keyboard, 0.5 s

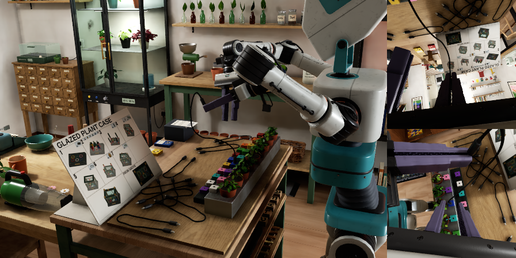R 120 463 1428, -8 90 -42, -71 24 66, 32. L 40 405 1371, -83 46 31, -38 -7 -92, 4. Base. Camera 721, -1 33 94, 100 3 0

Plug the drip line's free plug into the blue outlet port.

R> a52 r29 s4 i1 e17 l9 L> d3 f61 w17 i2 q5 j3 x3
